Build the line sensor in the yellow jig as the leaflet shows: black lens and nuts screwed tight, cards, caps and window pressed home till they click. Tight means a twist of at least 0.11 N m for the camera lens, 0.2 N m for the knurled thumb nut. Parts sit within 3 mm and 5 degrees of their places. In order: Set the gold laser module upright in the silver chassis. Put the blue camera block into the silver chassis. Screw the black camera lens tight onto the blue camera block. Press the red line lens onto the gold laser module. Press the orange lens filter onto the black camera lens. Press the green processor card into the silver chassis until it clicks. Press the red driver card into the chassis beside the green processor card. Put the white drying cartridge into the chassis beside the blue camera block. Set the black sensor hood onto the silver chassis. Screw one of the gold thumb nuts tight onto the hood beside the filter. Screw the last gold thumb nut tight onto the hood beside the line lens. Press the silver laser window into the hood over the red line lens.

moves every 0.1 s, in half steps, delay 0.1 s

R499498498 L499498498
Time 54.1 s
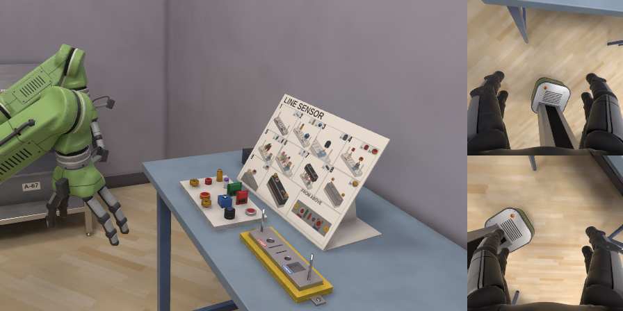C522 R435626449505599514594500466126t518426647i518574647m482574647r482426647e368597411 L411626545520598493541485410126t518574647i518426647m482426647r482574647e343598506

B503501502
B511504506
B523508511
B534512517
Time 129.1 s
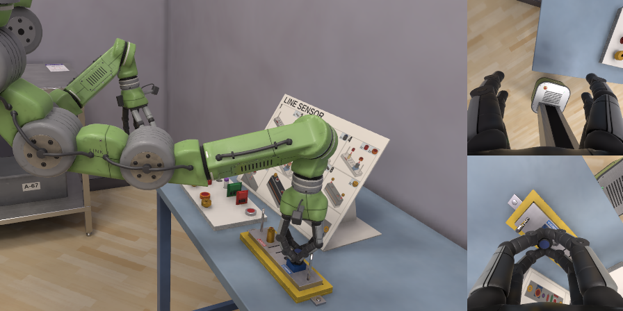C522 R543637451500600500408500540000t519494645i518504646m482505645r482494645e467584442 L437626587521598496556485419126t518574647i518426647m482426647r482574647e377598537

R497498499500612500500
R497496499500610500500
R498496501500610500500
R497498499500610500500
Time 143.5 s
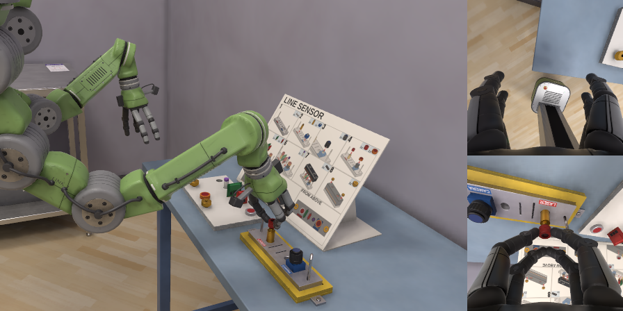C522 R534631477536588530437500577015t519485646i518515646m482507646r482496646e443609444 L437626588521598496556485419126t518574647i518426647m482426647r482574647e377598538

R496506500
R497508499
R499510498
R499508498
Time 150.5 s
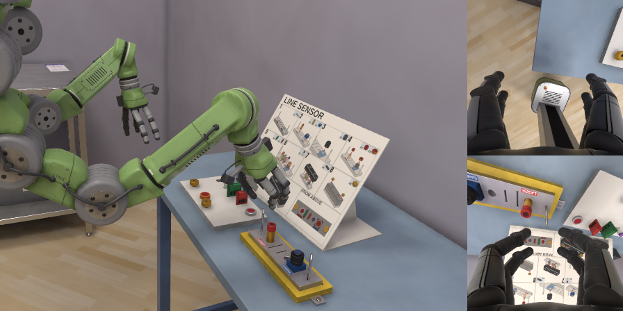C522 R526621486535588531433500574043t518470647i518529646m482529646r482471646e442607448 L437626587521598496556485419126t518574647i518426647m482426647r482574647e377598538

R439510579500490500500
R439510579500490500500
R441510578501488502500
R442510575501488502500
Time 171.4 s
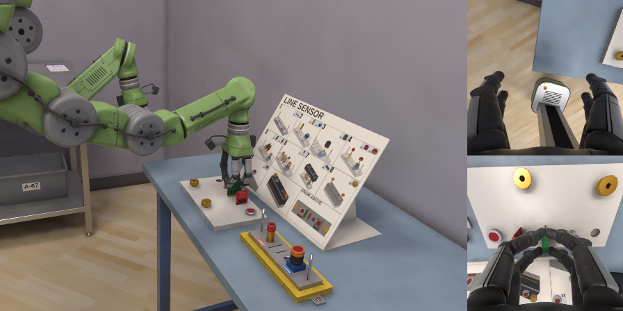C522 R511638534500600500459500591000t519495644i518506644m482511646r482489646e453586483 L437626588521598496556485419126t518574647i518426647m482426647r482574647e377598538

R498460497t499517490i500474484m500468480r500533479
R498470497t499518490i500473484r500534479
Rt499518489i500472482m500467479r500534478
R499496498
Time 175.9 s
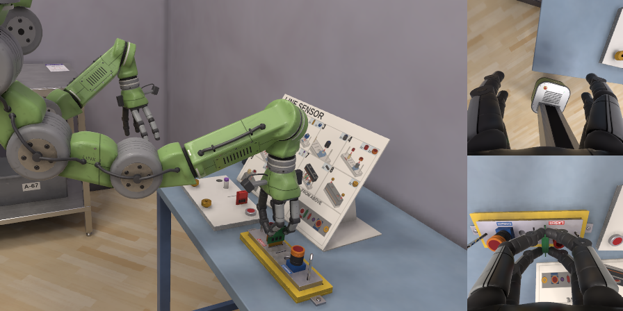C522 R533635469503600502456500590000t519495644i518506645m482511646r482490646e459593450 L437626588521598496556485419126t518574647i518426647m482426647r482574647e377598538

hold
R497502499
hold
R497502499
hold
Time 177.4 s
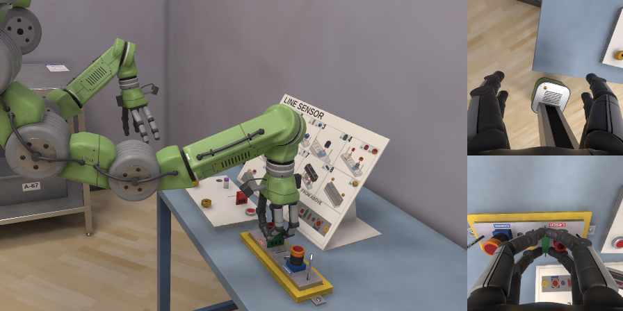C522 R533637469504600502457500590000t519495644i518506645m482511646r482490646e458594450 L437626588521598496556485419126t518574647i518426647m482426647r482574647e377598538

hold
R497516499
R497508499
R497500499
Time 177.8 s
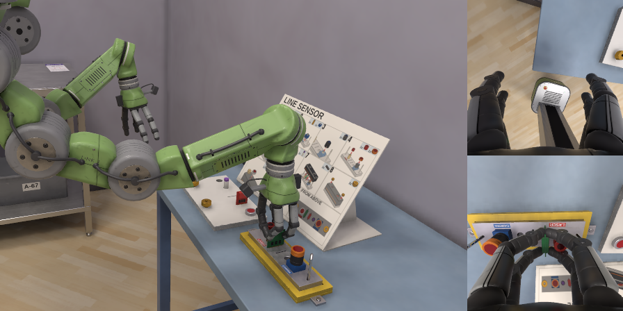C522 R533637469504600501456500590000t519495644i518506645m482511646r482490646e459594450 L436626588521598496556485419126t518574647i518426647m482426647r482574647e377598538

R497496499
R496492498
hold
R497492499m500466478
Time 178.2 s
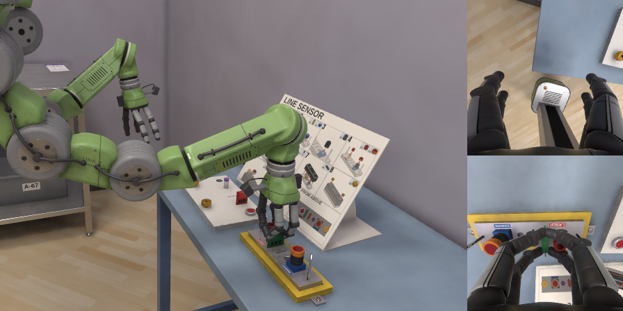C522 R533637469503600501456500590000t519496644i518506645m482511646r482489646e458594450 L437626588521598496556485419126t518574647i518426647m482426647r482574647e377598538

hold
hold
hold
R497496499
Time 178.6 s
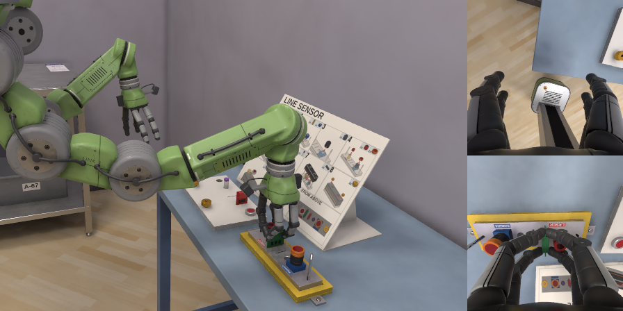C522 R533637469503600501456500590000t519496644i518506645m482511646r482489646e458594450 L437626588521598496556485419126t518574647i518426647m482426647r482574647e377598537

R497500499
R497502499
Rt499517490m500467479
hold
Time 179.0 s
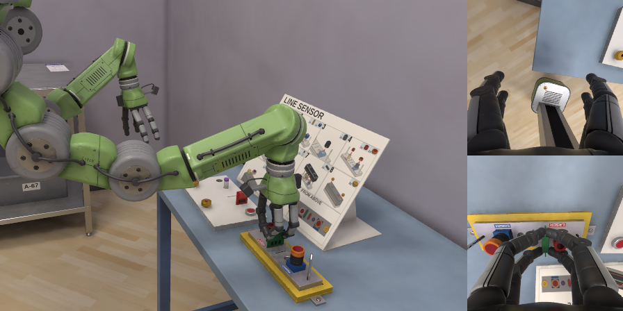C522 R533637469503600502456500590000t519495645i518507645m482511646r482490646e458594450 L437626588521598496556485419126t518574647i518426647m482426647r482574647e377598537

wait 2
Rt500509495i500485493m500482491r500519491
Rt501500500i500499500m500499500r500501500
Rt500499500i500501500m500501500r500499500
Rt500499500i500501500m500501500r500499500
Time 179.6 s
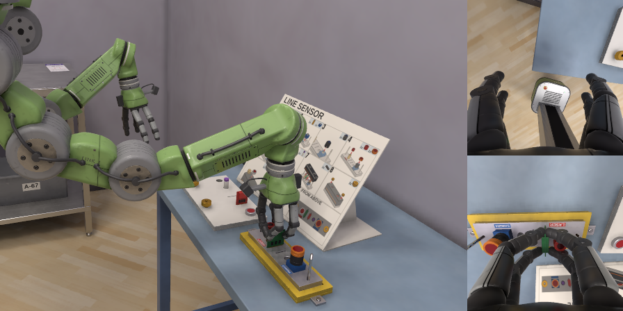C522 R533637469503600502456500590000t520494645i518508646m482512646r482488647e458594450 L437626588521598496556485419126t518574647i518426647m482426647r482574647e377598538

Rt499498500i500502500m500501500r500499500
Rt500497500i500503500m500502500r500498500
Rt500496500i500505500m500504499r500497499
hold
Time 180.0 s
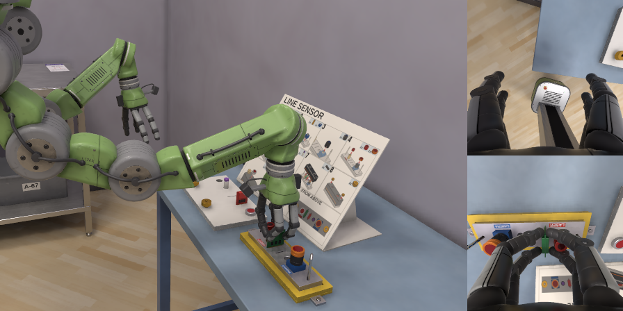C522 R533637469503600502456500590003t519491645i518509645m482514646r482486647e458594450 L437626588521598496556485419126t518574647i518426647m482426647r482574647e377598538

Ri500504501m500502500r500499500
Ri500501500
R497492499i500499500
R497478499t500501500
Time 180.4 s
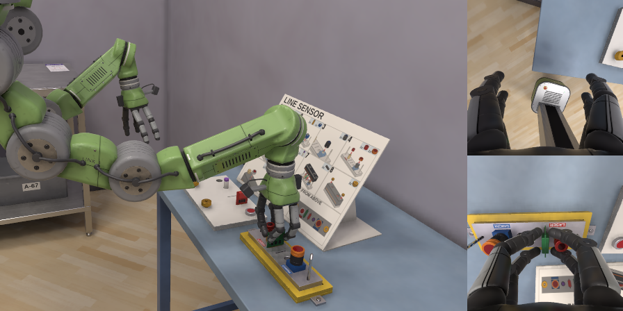C522 R533637469503600502456500590009t520489645i518513645m482517646r482484647e458594450 L437626588521598496556485419126t518574647i518426647m482426647r482574647e377598538

R497470499t499500500i500499500
R497472499t499498501i500502501
R499480498t499497501m500499500
R499488498t500497501i500503501
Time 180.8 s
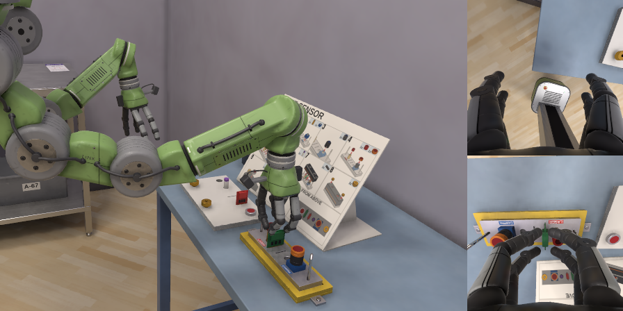C522 R533632469503600502456500590010t519488645i518513646m482517646r482484647e459592450 L437626588521598496556485419126t518574647i518426647m482426647r482574647e377598538

R499494498t500497501
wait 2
Ri500501500
hold
Rm500500501
hold
R497490502t500495500i500504500m500504500r500496500
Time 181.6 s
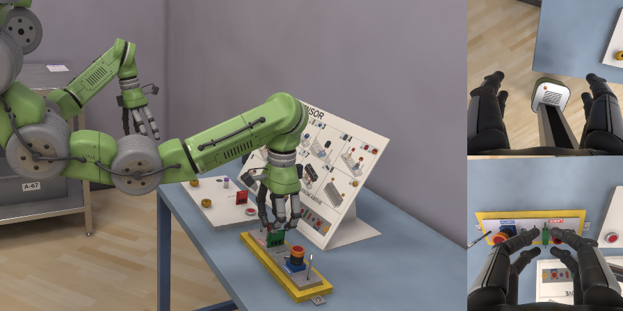C522 R533631469503600502456500590016t519485647i518516646m482516647r482484647e459591450 L437626588521598496556485419126t518574647i518426647m482426647r482574647e377598538

R493476508m500504500
R488466530t500497500
R479466563499502503500
R470472589e497472543 Le501502502
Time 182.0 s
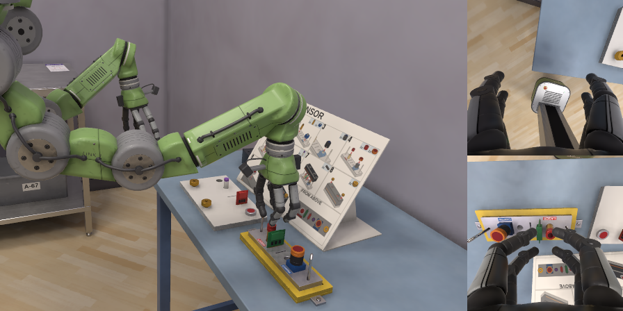C522 R531626474503600502457500590024t519480647i518519646m482519647r482481647e459589451 L437626587521598497556485419126t518574647i518426647m482426647r482574647e377598538

R467482598e494478550
R466490601498502501500e495486551
R465494603499502503500e496490553
R465494603e497486555
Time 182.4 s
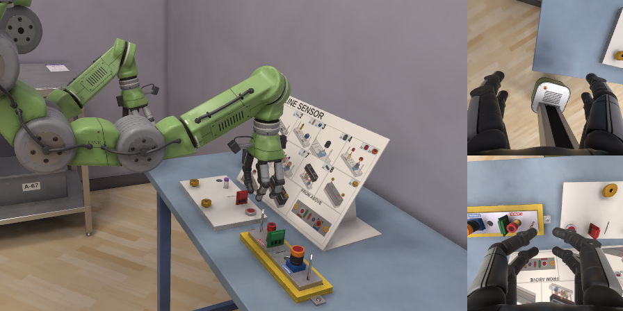C522 R524623495502600500458501591024t519480647i518520647m482520647r482480647e458585462 L437626588521598496556485419126t518574647i518426647m482426647r482574647e377598538

R466496601501502502500
R468502592
R471512586
R478524561501500502500
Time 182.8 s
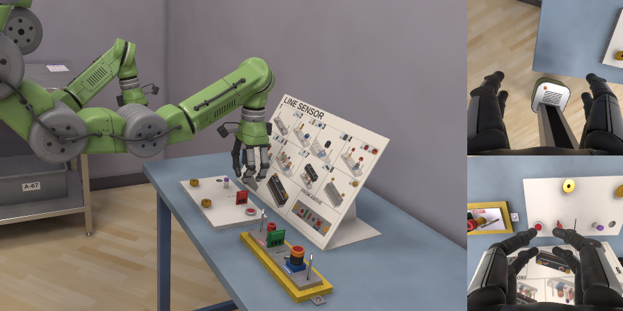C522 R518623517500600499459501591024t519480647i518520647m482520647r482480647e457582473 L437626588521598496556485419126t518574647i518426647m482426647r482574647e377598538

R488532528
R496530505
hold
hold
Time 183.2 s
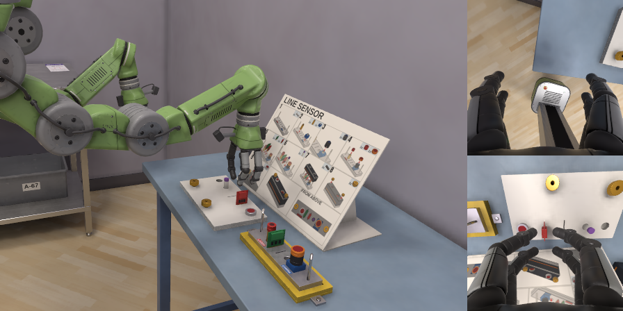C522 R515630524499600499459500591024t519480647i518520647m482520647r482480647e456583478 L437626588521598496556485419126t518574647i518426647m482426647r482574647e377598538

R498498497
hold
hold
hold
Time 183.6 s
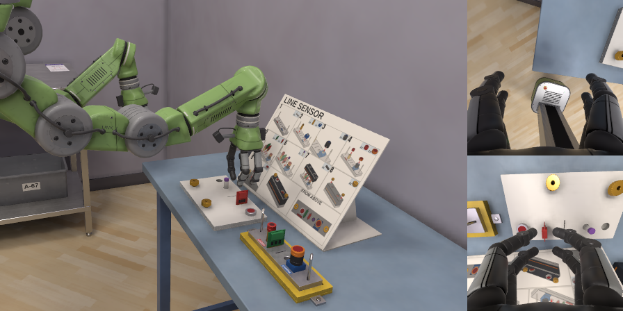C522 R515630523500600500459500591024t519480647i518520647m482520647r482480647e456584478 L437626588521598496556485419126t518574647i518426647m482426647r482574647e377598538

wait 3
R500498496
hold
hold
R498498497
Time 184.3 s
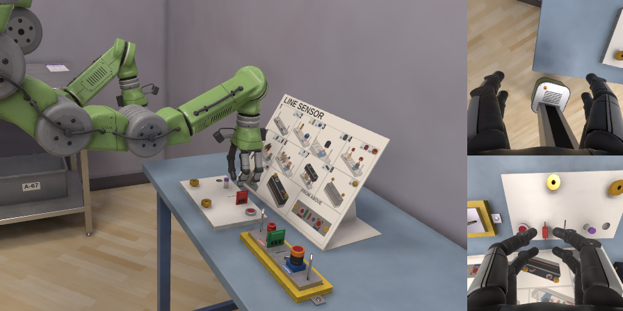C522 R516630523499600500459500591024t519480647i518520647m482520647r482480647e456584477 L437626588521598496556485419126t518574647i518426647m482426647r482574647e377598538

hold
R498500497
R498518497
R498536497
R498540497
R498532497
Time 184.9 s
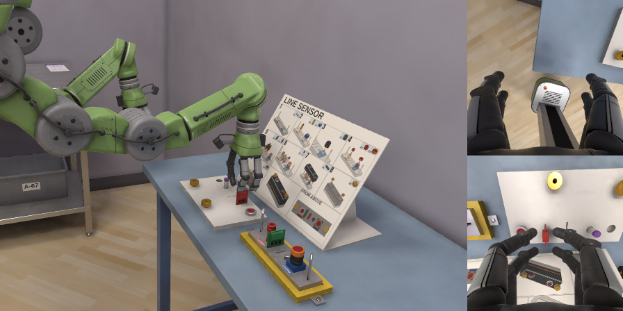C522 R516635523499600500459500591024t519480647i518520647m482520647r482480647e456586477 L437626588521598496556485419126t518574647i518426647m482426647r482574647e377598538

R498518497
hold
hold
R497498499
hold
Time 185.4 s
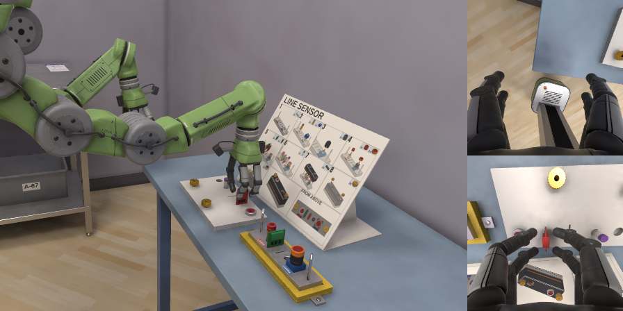C522 R516638523499600500459500591024t519480647i518520647m482520647r482480647e455588477 L437626588521598496556485419126t518574647i518426647m482426647r482574647e377598538

hold
hold
Rt500505500i500495500m500495500r500505500
hold
Rt500505500i500495500m500495500r500505500
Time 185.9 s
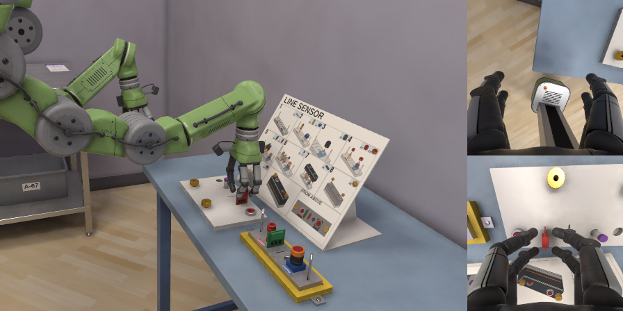C522 R516638523499600500459500591019t519483647i518518647m482518647r482482647e455588477 L437626588521598496556485419126t518574647i518426647m482426647r482574647e377598538

Rt500505500i500495500m500495500r500505500
Rt500505500i500495500m500495500r500505500
Rt500505500i500495500m500495500r500505500
Rt500505500i500495500m500494500r500506500
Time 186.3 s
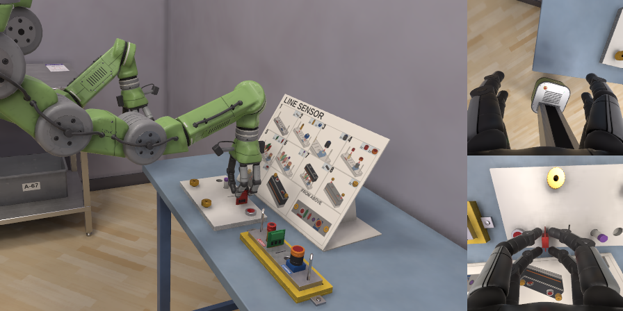C522 R516638523499600500459500591007t519489647i518512647m482512647r482488647e455588477 L437626588521598496556485419126t518574647i518426647m482426647r482574647e377598538

Rt500505500i500495500m500494500r500505500
Rt500504500i500495500m500494500r500505500
Rt500504498i500493497m500493497r500507497
Rt500513492i500480489m500480488r500520488
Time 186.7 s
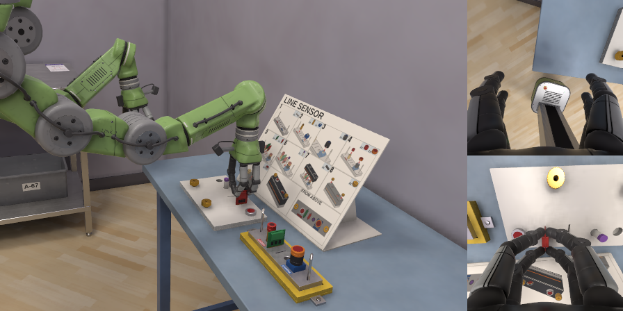C522 R516638523500600500459500591000t519493647i518508647m482507648r482492648e455588477 L437626588521598496556485419126t518574647i518426647m482426647r482574647e377598538

Rt500521486i500470480m500469479r500531479
R498490497t500523486i500469479m500468478r500532478
R498474497t499521487
R498462497t499516492i500477487m500476486r500524486
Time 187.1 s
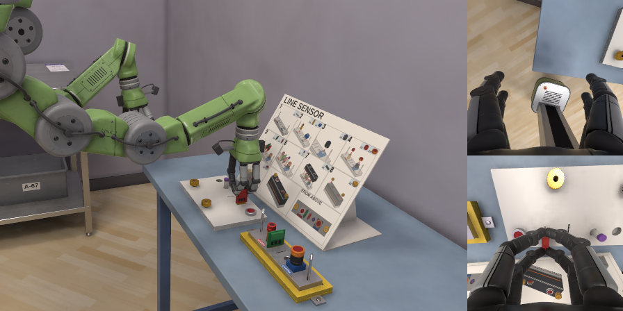C522 R516637523500600500459500591000t519495645i518506646m482506646r482494646e455588477 L437626588521598496556485419126t518574647i518426647m482426647r482574647e377598538

R498462497t499514492i500478488m500478487r500522487
R498472497
R499484498
hold
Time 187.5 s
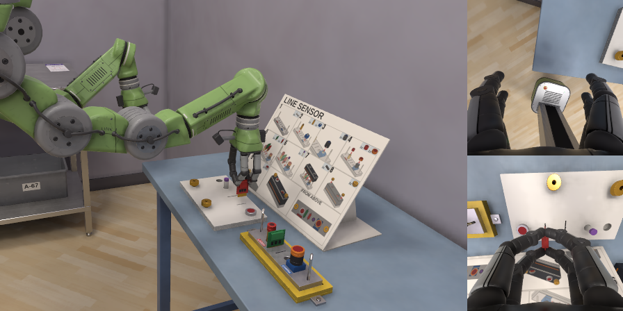C522 R516630523500600500459500591000t519495645i518506646m482506646r482494646e456585477 L437626588521598496556485419126t518574647i518426647m482426647r482574647e377598538

hold
hold
hold
R500478493
R505456485
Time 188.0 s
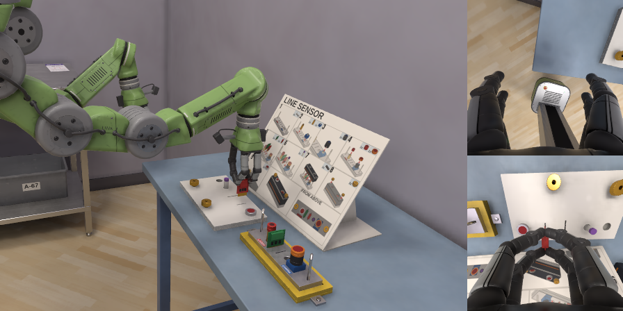C522 R516630523499600500459500591000t519495645i518506646m482506646r482494646e456585477 L437626588521598496556485419126t518574647i518426647m482426647r482574647e377598538

R522448462
R539454436
R551468420
R555482411
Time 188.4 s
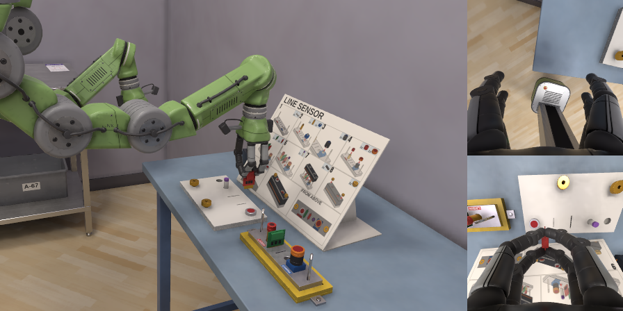C522 R520621516500600500459500591000t519495645i518506646m482506646r482494646e459580474 L437626588521598496556485419126t518574647i518426647m482426647r482574647e377598538

R550490402500498500500
R542492397
R531494394
R520496391500500500500
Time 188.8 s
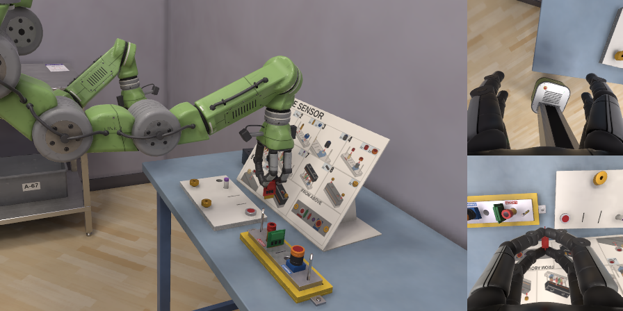C522 R532618496499600501458499591000t519495645i518506646m482506646r482494646e465578464 L437626588521598496556485419126t518574647i518426647m482426647r482574647e377598538

R513500391501498502500
R506510395t499516491i500477486m500476485r500524486
R503532413t499515492i500478487m500477487r500522487e492510458 Le501502502
R501554435
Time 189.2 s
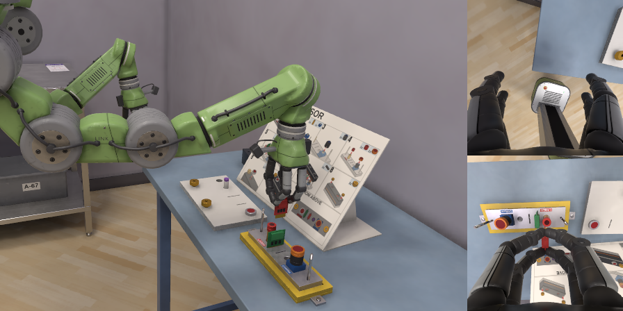C522 R536619473499600502457498590000t519495645i518506646m482506646r482494646e465579452 L437626588521598496556485419126t518574647i518426647m482426647r482574647e377598538

R500558463t499516491i500477486m500476486r500524486
R497552488t499515492i500478488m500477487r500523487
R497528499
hold
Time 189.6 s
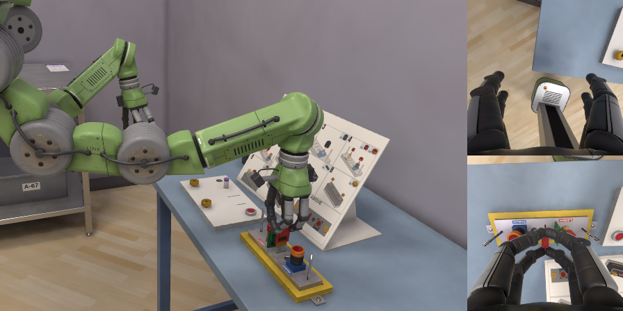C522 R536632463498600501457498590000t519495645i518506646m482506646r482494646e463586448 L437626588521598496556485419126t518574647i518426647m482426647r482574647e377598538

R497498499
hold
hold
hold
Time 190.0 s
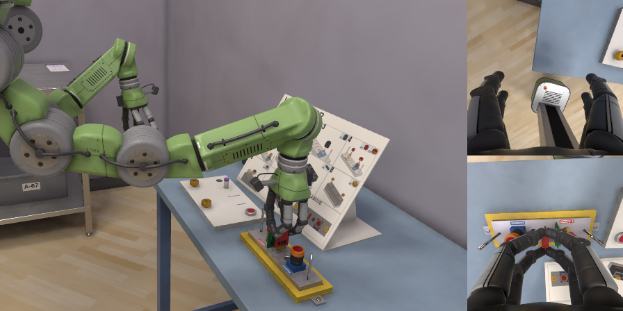C522 R536632463499600501457498590000t519495645i518506646m482506646r482494646e463586448 L437626588521598496556485419126t518574647i518426647m482426647r482574647e377598538

hold
hold
R498498501
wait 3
R497502502
R497504502
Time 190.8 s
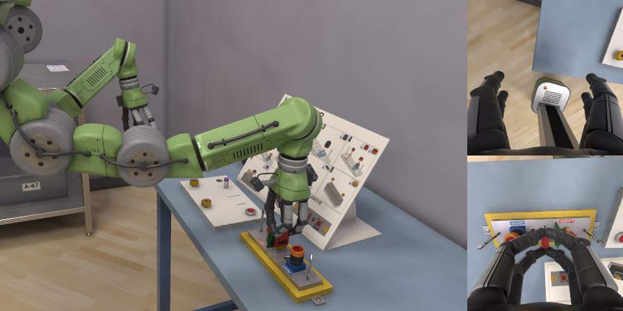C522 R536632464499600501457498590000t519495645i518506646m482506646r482494646e463586448 L437626588521598496556485419126t518574647i518426647m482426647r482574647e377598538

R498504501
R500504500
hold
R497502499
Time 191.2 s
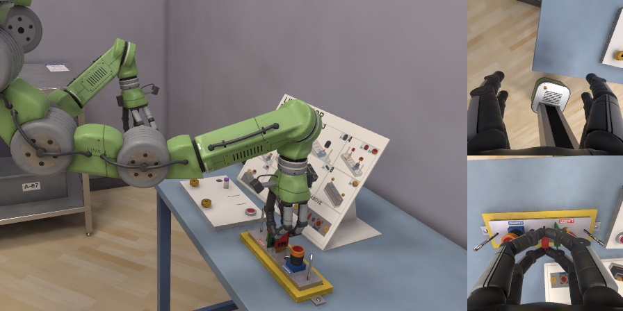C522 R536633464498600501457498590000t519495645i518506646m482506646r482494646e463586448 L437626588521598496556485419126t518574647i518426647m482426647r482574647e377598538

R496500500
R495502499
hold
R497502499
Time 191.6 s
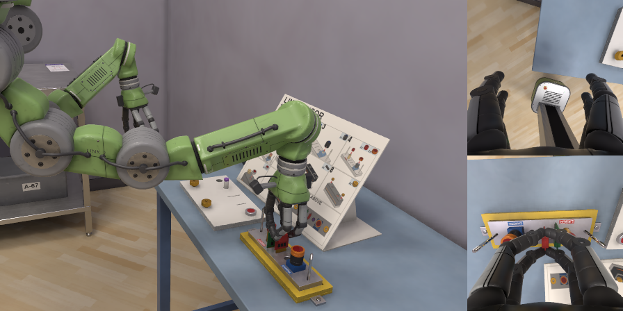C522 R536634464499600501457499590000t519495645i518506646m482506646r482494646e463587448 L437626588521598496556485419126t518574647i518426647m482426647r482574647e377598538

hold
hold
Rt500517491i500475485m500474485r500526485
Rt500519489i500472482m500471482r500529482
Rt499521487i500469479m500469479r500531479
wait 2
R497504499t499515492i500477487m500476486r500524487
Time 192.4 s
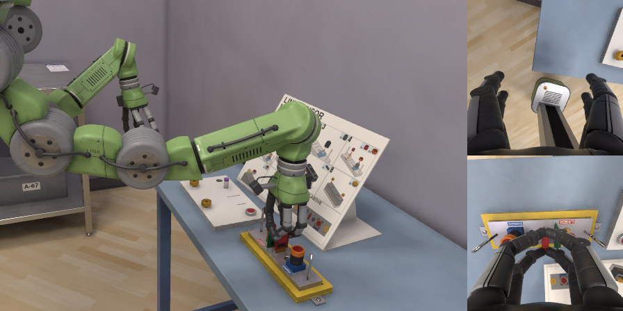C522 R536634464499600501457499590000t519495645i518506645m482506646r482494645e463587448 L437626588521598496556485419126t518574647i518426647m482426647r482574647e377598538

R497508499t499514493i500478488m500478487r500522488
R499510498t499516491i500475485m500474484r500525485
R499514498t499519489i500472482m500471481r500528482
R497516499t499521488i500469480m500469479r500531480
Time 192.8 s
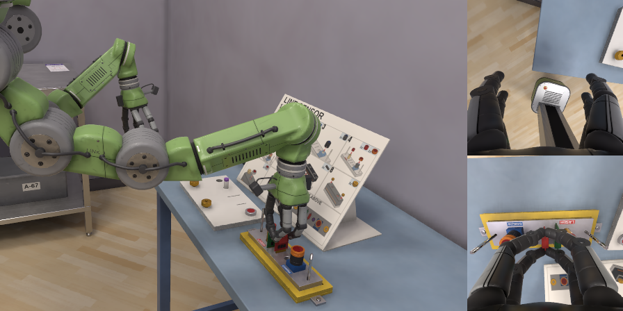C522 R536635464499600501457499590000t519495645i518506645m482506646r482494646e463587448 L437626588521598496556485419126t518574647i518426647m482426647r482574647e377598538

R497518499
R497518499
R497518499i500470480
R497518499
